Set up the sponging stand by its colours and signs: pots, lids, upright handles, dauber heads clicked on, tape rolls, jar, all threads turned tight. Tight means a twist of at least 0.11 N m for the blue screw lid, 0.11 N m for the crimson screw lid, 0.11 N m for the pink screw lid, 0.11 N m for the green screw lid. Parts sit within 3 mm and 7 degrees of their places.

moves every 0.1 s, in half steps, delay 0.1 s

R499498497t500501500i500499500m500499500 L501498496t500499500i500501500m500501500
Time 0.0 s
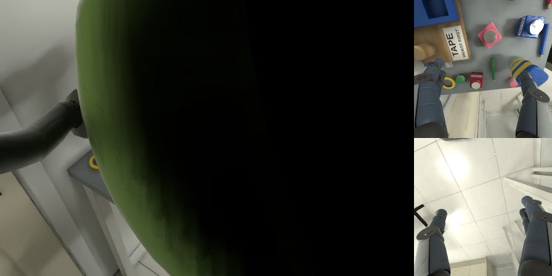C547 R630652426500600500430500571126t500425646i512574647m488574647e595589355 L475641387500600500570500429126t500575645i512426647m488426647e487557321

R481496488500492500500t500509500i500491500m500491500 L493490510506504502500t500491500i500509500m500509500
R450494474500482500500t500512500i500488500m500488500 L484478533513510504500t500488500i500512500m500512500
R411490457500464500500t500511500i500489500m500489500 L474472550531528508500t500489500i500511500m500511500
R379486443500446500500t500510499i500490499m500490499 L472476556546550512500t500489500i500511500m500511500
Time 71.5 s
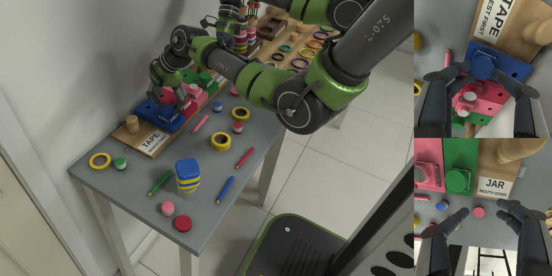C547 R517646477498600503525498597047t500467645i512531646m488531647e596586445 L474655426500600500404500527028t500523644i512474646m488482645e547588356

R521522481550420528500 L500498492t500503500i500498500m500496500
R522522482554406527500 L503478490500490500500t500503500i500497500m500495501
R522522484554398523500 L508456488502472501500t500505500i500495500m500491501
R521520486552394516500 L519446481502442501500t500506500i500497500m500490501
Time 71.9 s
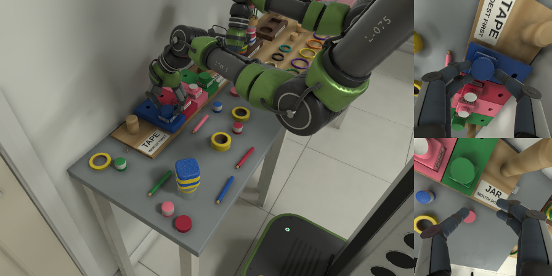C547 R520650474473593526478468592047t500467645i512531646m488531647e607591436 L474652425500600500402500522038t500528645i512470646m488476646e547588356

R521520488548390509500 L532452470500414500500
R520518490544388501500 L541466463500394500500
R519518491541386496500 L542480459499384502500
R518518489537386489500 L545490456499380502500
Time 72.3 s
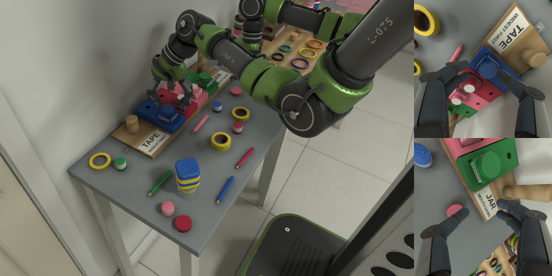C547 R522653473453585525432447551047t500467645i512531646m488531647e615592431 L480646420501600501405501470047t500532645i512469646m488468646e549588356

R518518489535386482500 L545496456497382501500
R516516490531386474500 L543498455498398499500
R516516490529388467500 L540498460498420499500
R514514490525388462500 L528498471498450499500
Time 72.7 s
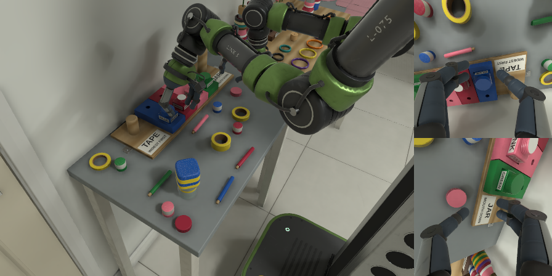C547 R524656472451586511413451497047t500467645i512531646m488531647e615592431 L486645414500600501434500425047t500533645i512469646m488468646e550588357

R516516490521390454500
R516516488518394449500
R514516488515400446500 L503500497
R514516488512416449500
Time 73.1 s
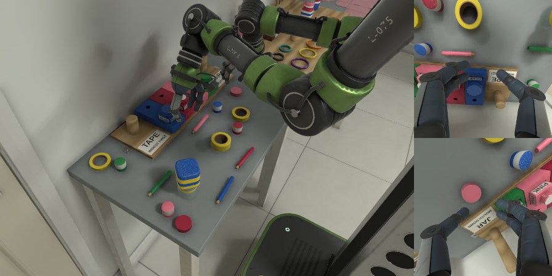C547 R527660470476597497427479435047t500467645i512531646m488531647e609591432 L489645411500600500447500415047t500533645i512469646m488468646e550588356

R513512492507434456500
R511508493505458470500
hold
hold
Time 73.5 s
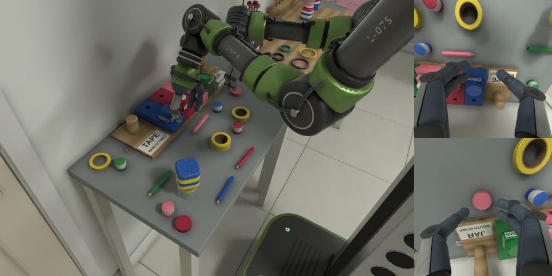C547 R529661469496600496446494416047t500467645i512531646m488531647e604590432 L489645411500600500447500415047t500533645i512469646m488468646e550588356

hold
hold
hold
R501518498
R501536498
